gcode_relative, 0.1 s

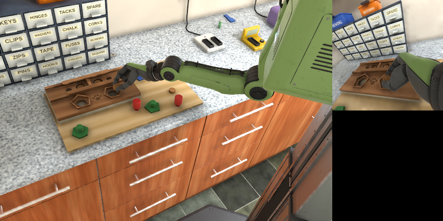R 570 -180 990, 58 50 -64, 66 -75 0, 9, tips 16 30 124, 15 64 125, 7 44 66, -10 42 59. Base. Camera 222 584 1722, 14 -69 -71, -96 -28 8

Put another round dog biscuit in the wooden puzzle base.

G91 G1 X3.0 Y0.4 Z-4.8 A0.0 B0.0 C0.0 S0.0
